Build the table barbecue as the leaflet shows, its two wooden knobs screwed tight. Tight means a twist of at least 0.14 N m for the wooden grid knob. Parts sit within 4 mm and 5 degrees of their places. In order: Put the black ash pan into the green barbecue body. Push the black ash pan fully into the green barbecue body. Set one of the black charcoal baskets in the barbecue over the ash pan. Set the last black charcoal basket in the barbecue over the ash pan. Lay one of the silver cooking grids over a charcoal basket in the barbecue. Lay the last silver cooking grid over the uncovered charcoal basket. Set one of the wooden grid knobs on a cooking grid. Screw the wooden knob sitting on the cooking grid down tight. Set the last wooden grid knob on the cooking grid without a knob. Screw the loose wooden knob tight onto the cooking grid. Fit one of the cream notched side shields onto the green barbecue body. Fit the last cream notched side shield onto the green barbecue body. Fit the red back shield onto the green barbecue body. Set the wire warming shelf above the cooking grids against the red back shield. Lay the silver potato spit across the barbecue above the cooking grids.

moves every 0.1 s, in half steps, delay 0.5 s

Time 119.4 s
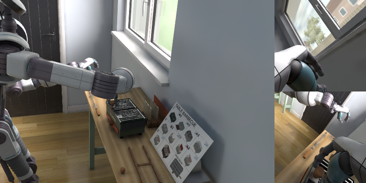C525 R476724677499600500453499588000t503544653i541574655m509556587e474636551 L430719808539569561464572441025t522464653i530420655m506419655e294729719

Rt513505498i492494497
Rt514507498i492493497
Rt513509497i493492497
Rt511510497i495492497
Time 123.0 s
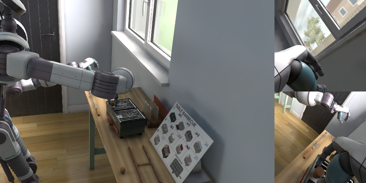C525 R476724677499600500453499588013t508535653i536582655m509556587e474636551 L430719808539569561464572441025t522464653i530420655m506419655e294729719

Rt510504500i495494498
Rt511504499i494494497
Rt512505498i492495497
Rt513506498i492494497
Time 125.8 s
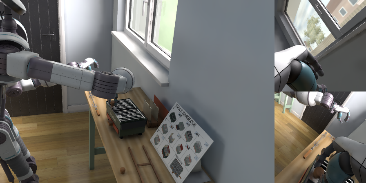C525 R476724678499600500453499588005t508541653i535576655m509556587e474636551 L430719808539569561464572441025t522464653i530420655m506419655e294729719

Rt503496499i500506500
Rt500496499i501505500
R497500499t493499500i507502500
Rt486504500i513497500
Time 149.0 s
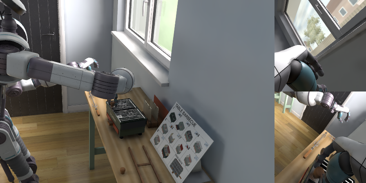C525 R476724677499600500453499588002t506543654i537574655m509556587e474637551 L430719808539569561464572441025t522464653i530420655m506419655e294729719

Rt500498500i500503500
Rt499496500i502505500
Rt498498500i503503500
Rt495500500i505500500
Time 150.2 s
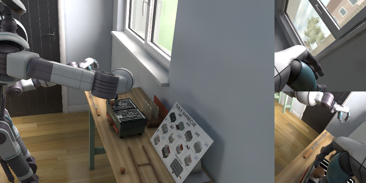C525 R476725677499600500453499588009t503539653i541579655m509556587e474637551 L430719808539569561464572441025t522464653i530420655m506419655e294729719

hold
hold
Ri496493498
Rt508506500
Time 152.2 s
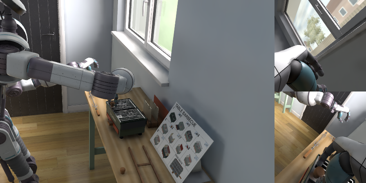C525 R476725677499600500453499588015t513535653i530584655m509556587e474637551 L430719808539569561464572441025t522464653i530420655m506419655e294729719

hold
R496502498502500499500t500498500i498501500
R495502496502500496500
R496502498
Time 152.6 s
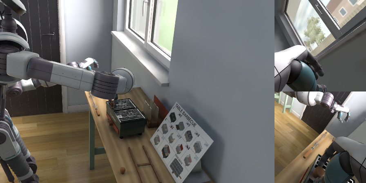C525 R476725677499600500453499588017t520532654i526585656m509555592e474637551 L430719808539569561464572441025t522464653i530420655m506419655e294729719

hold
hold
hold
hold
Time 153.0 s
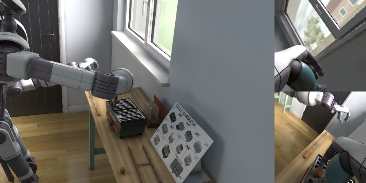C525 R476725677499600501453499588019t521531653i523586655m509554593e474637550 L430719808539569561464572441025t522464653i530420655m506419655e294729719

Rt500501500i500498500
R500498500t500505500i500494500
R500496500498502501500i501493500
R502496499t500505500i501493500
Rt500499500
Rt501507498i501491497m500500499
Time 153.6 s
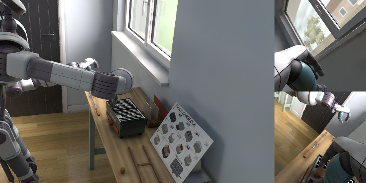C525 R476725677501600501453499588020t521530653i522586655m509554593e474636550 L430719808539569561464572441025t522464653i530420655m506419655e294729719

Rt502517495i503482494m500500496
Rt503527492i505474490
Ri505474490m500500496
R499498498501506502500i504473490m500500496
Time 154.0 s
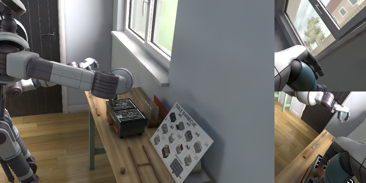C525 R476724677500600501454499589014t521533653i523581656m509554593e474636550 L430719808539569561464572441025t522464653i530420655m506419655e294729719

R499498498501518502500m500500496
R499498498500524500500t503525492m500500496
R499498498500526500500
R499500498500526500500m500500496e502472492
R502498499500528500500
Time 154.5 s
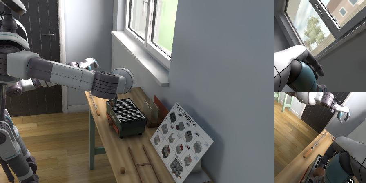C525 R476724677500600501454499589011t522536653i525579655m509555588e474636550 L430719808539569561464572441025t522464653i530420655m506419655e294729719

R501498497500528500500t505525492m500500497
R499498498500528500500m500501498
R501498497500526500500
R499498498500526500500
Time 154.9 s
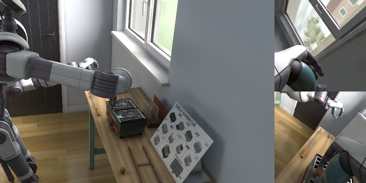C525 R476724677499600501468499595011t520536653i524579655m509555583e474634548 L430719808540569561464572441025t522464653i530420655m506419655e294729719

R499500498500526500500
R499498498500528500500e499488496
R501498497500528500500
R499500498499526498500
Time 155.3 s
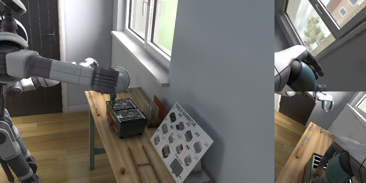C525 R476724677499600501487499599011t521536653i524579655m509555580e474628547 L430719808539569561464572441025t522464653i530420655m506419655e294729719

R499500498499526498500
R499500498500526500500
R499498498500520500500
hold
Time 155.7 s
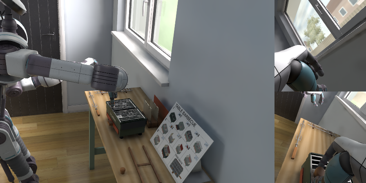C525 R476724677499600501506499600011t521536653i524579655m509556579e474625546 L430719808539569561464572441025t522464653i530420655m506419655e294729719

hold
hold
R499500498500508500500
R499500498500520500500
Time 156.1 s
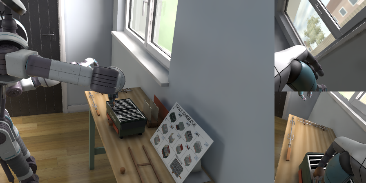C525 R476724677499600501524500597011t521536653i524579655m509556579e474628544 L430720808539569561464572441025t522464653i530420655m506419655e294729719

R499498498500526500500
R499498498500528500500e497518499
R499498498500528500500
R499498498500528500500t506525492m500500499
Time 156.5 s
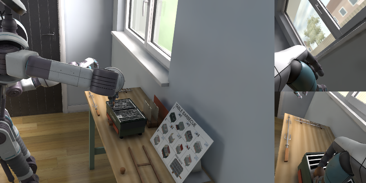C525 R476724677499600501528500596011t521536653i524579655m509556579e473630544 L430719808539569561464572441025t522464653i530420655m506419655e294729719

R499500498500526500500
R497500499499526498500
R497498499499528498500
R497498499500528500500
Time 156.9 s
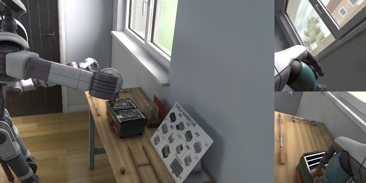C525 R476724677499600501543500590011t521536653i524579655m509556579e473634543 L430720808539569561464572441025t522464653i530420655m506419655e294729719

R499498498500520500500e502506511
hold
hold
hold
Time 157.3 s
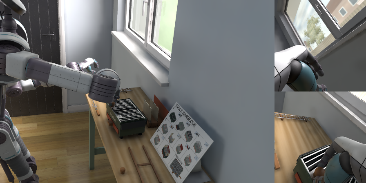C525 R476724677499600501558500582011t521536653i524579655m509556578e472638544 L430720808539569561464572441025t522464653i530420655m506419655e294729719

R499498498500508500500
R499498498500516500500
R499498498500522500500
R499498498497524499500t509525492i503474490
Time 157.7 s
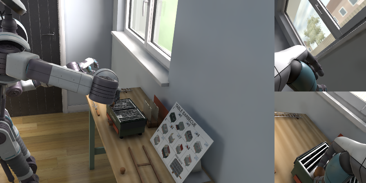C525 R476724677499600501570499571011t520536653i524579655m509556578e473640546 L430720808539569561464572441025t522464653i530420655m506419655e294729719

R499498498497520499500
hold
hold
R499498498500500500500t509523493i504477492
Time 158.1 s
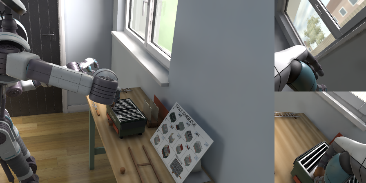C525 R476724677500600502574499568011t520536653i525579655m509556578e473641546 L430720808539569561464572441025t522464653i530420655m506419655e294729719

Rt504511497i502489497
Rt499500500i499500500
Rt499499500i499500500
Rt500499500i499500500
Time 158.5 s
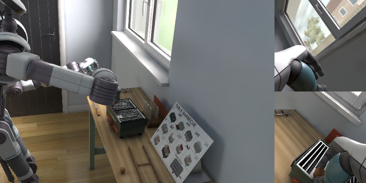C525 R476724677500600501581500558011t519536653i523578655m509556578e473643549 L430720808539569561464572441025t522464653i530420655m506419655e294729719

Ri500500499
Rt500498500i500501500
Rt501495500i500505499m500499502
Rt501493500i499508499m500499507
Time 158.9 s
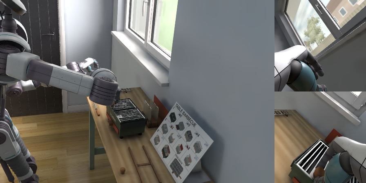C525 R476724677500600501581499558013t520535653i524580655m509556578e473643549 L430719808539569561464572441025t522464653i530420655m506419655e294729719

Rt502495500i499507500m500498509
Ri499503500m500499509
Rm500500507
Rm500501505
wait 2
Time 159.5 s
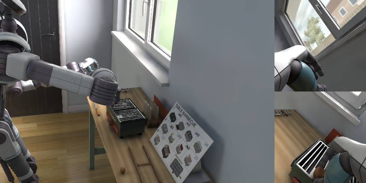C525 R476724676500600501581500558021t520529653i523586654m509555581e473643549 L430719808539569561464572441025t522464653i530420655m506419655e294729719

R500472500t500499500i500501500e502480499
R499444496e503464491
R505430475500496500500e499454465
R508448447498494501500e491462436
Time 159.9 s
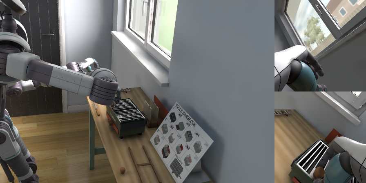C525 R476724676500600501581500558024t521527653i522589654m509554591e473643549 L430719808539569561464572441025t522464653i530420655m506419655e294729719

R515472418500490500500e479472406
R519496399500486500500e467482388
R520514389501484502500e457488380
R518514390501482502500e451486382
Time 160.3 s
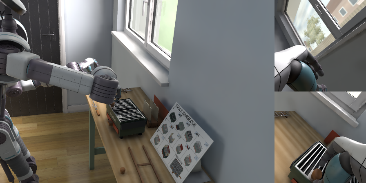C525 R476718676500600501581499558025t521527653i522590654m509554592e473639548 L430719808540569561464573442025t522464653i530420655m506419655e294728719

R519514391500480500500e445484388
R520516393498480501500
R519520394499478503500
R519524394501478502500
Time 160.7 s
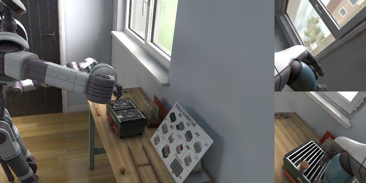C525 R479712661500600501577499564026t521526653i522590654m509554592e469633531 L430720808540569561464572441025t522464653i530420655m506419655e294728719

R520528393500478500500e437484419
R522530395500478500500
R521532397500478500500
R519536399498476501500
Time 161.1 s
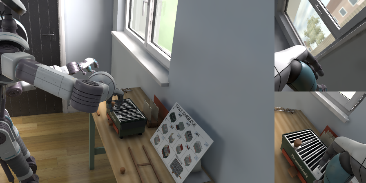C525 R483715639500600501567499574026t521526653i522590654m509554592e458630507 L430719808540569561464572441025t522464653i530420655m506419655e294729719

R519540399498476501500
R520540400500478500500
R519542399500478500500
R519542399500478500500
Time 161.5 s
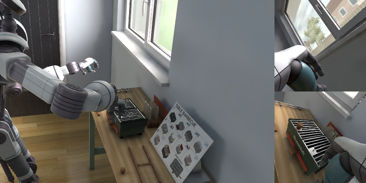C525 R486720617500600501555499584026t521526653i522590654m509554592e445628490 L430719808540569561464572442025t522464653i530420655m506419655e294728719

R520542400498478501500
R520542400498480501500e477502484
R520542403500482500500
R519538409500482500500
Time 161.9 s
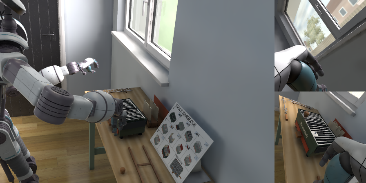C525 R490728596500600501540499592026t521526653i522590654m509554592e434627480 L430719808540569561464572441025t522464653i530420655m506419655e294728719

R514536416498486501500
R513530429498488501500
R511524445500492500500
R509518458500494500500
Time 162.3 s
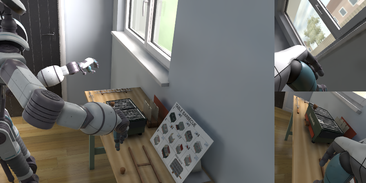C525 R494737575500600501526499597026t521526653i522590654m509554592e427628474 L430719808540569561464572441025t522464653i530420655m506419655e294728719

R506510477
hold
R498500501
hold
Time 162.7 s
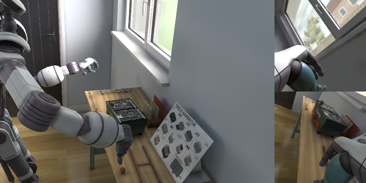C525 R498744557500600501516499599026t521526653i522590654m509554592e424629472 L430719808540569561464572441025t522464653i530420655m506419655e294728718

hold
hold
R504516502
R507532503499498498500
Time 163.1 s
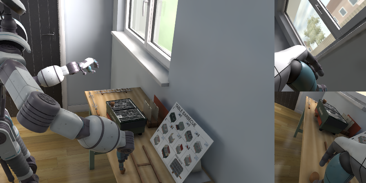C525 R499747552500600501513499599026t521526653i522590654m509554592e424630472 L430719808539569561464572441025t522464653i530420655m506419655e294728718

R507542503
R507540500e523508516
R503534501
R502522499
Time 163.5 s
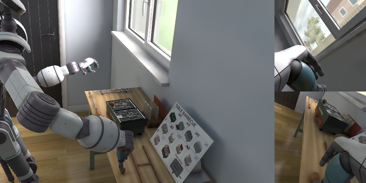C525 R499747552500600501513499599026t521526653i522590654m509554592e423630472 L430719808539569561464572441025t522464653i530420655m506419655e294728718

R498510501
hold
hold
hold
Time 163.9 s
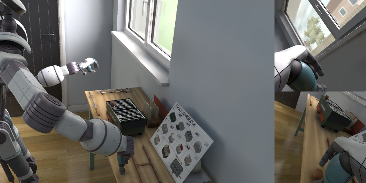C525 R500754552500600501512499599026t521526653i522590654m509554592e428632475 L430719808539569561464572441025t522464653i530420655m506419655e294728719

Rt501501500
Rt500504500i500497500
hold
Rt500504500i500497500
Rt500503500i500497500
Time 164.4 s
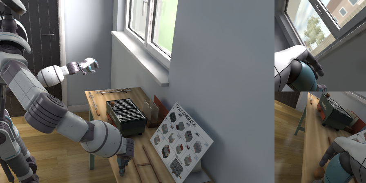C525 R500757552500600501512499599026t521526653i522590654m509554592e429633476 L430719808539569561464572441025t522464653i530420655m506419655e294729719

Rt500503500i500497500
Rt500503500i500497500
Rt500503500i500497500
Rt500503500i500497500
Rt500503500i500497500
Rt500503500i501496500
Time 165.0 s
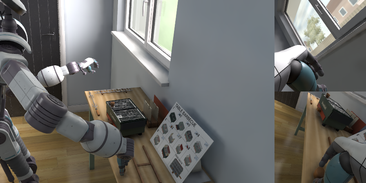C525 R500757552500600501512499599019t521531653i522586654m509554592e429633476 L430719808539569561464572441025t522464653i530420655m506419655e294729719

Rt500501500i500498500
Rt501506498i501494498m500500497
Rt501512497i502489497m500499496
Rt501513497i502488497m500500496
Rm500500496
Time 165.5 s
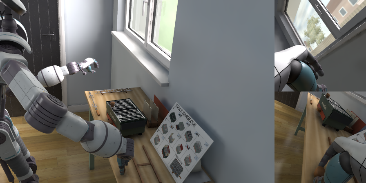C525 R500757552500600501512499599013t522535653i523582655m509554592e429633476 L430719808539569561464572441025t522464653i530420655m506419655e294729719

R500498500t501512497i501488497m500500496
R500488500m500500496
R500474500m500500496
R500464500
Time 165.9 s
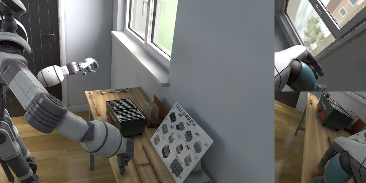C525 R500757552500600501512499599012t522536653i523581654m509554590e429633476 L430719808539569561464572441025t522464653i530420655m506419655e294729719

R502464499m500500496
R502476499498500501500
R500490500
Rm500501498
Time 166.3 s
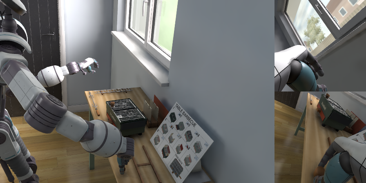C525 R500756552500600501512499599011t522537653i523581654m509554584e429633476 L430719808539569561464572441025t522464653i530420655m506419655e294729719

hold
R501498504
R498488526
R495474551
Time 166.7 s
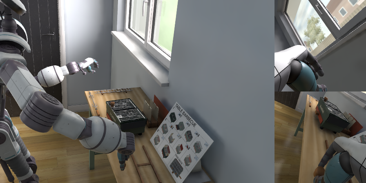C525 R500749552500600500512500599011t522537653i523581654m509554580e426631474 L430719808540569561464572441025t522464653i530420655m506419655e294729719

R492460575500498500500
R487452590
R487448597500498500500e528484520
R487450597502496499500
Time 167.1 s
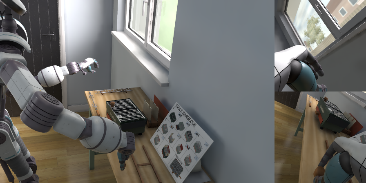C525 R500749553500600500512500599011t522537653i523581654m509555578e426631474 L430719808539569561464572441025t522464653i530420655m506419655e294729719

R490448600
R486450598501498502500
R490448600501496502500
R490448600e544484541
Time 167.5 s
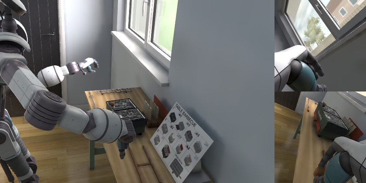C525 R498741569500600500511500599011t522537653i523581654m509555578e429630476 L430719808539569561464572441025t522464653i530420655m506419655e294729719

R488452601502496499500e547480546
R490452600
R491460602502496499500
R492462604
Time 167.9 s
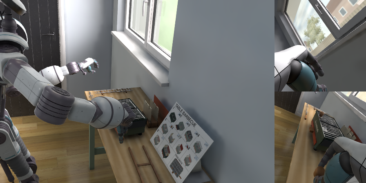C525 R496732587500600500510500600011t522537653i523581654m509555578e435627481 L430720808539569561464572441025t522464653i530420655m506419655e294729718

R493476605e556484571
R492492604501498502500e557486580
R495504594
R495506580502498499500
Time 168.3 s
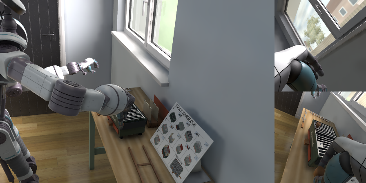C525 R493721610500600501507499600011t522537653i523581654m509555578e445624490 L430720808539569561463572441025t522464653i530420655m506419655e294729718

R495512561
R496510545
R499506524
hold
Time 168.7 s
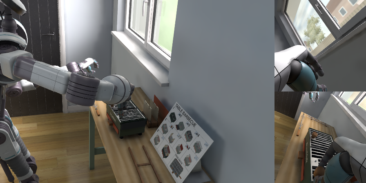C525 R492717629500600501505499600011t522537653i523581654m509555578e456621505 L430720808539569561463572441025t522464653i530420655m506419655e294729718

hold
hold
hold
hold
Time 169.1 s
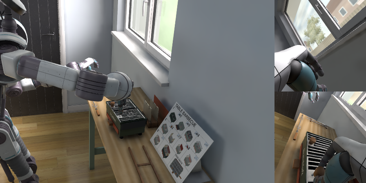C525 R491718644500600501504499600011t522537653i523581654m509555578e463622516 L430719808539569561464572441025t522464653i530420655m506419655e294729719

R496502501
R493506500498498501500
R492508498
R496510498e502496503
R499510498
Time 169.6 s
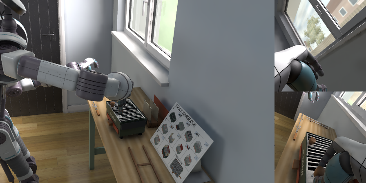C525 R491719644500600502504498600011t522537653i523581654m509555578e464622517 L430719808539569561464572441025t522464653i530420655m506419655e294729719

R500510500
R500512500
R500512500
R500512500
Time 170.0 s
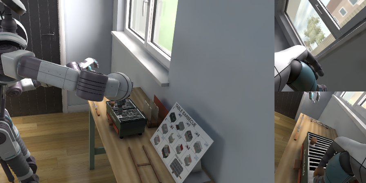C525 R490719644500600501504499600011t522537653i523581654m509555578e464622517 L430719808539569561464572441025t522464653i530420655m506419655e294729719

R500512500
hold
R500500500
hold
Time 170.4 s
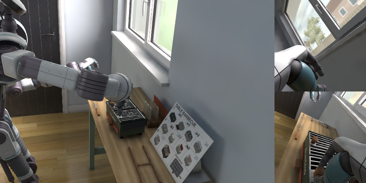C525 R490722644500600501504499600011t522537653i523581654m509555578e464623518 L430719808539569561464572441025t522464653i530420655m506419655e294729719

hold
hold
hold
hold
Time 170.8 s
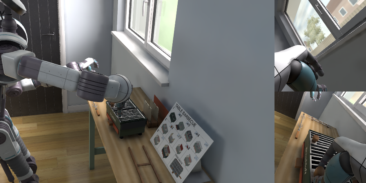C525 R490724644500600501504499600011t522537653i523581654m509555578e464623518 L430719808539569561464572441025t522464653i530420655m506419655e294729719

Rt501511498i502489498
Rt501503499i501497499m500500502
Rt500496500i500505500m500500503
Rt497496500i502504500m500500503
Rt491498500i509502500m500500503
Rt485504500i515496500m500500503
Rt483509500i516492500
Rt489510500i510491500m500500502
Rt498510500i501491499
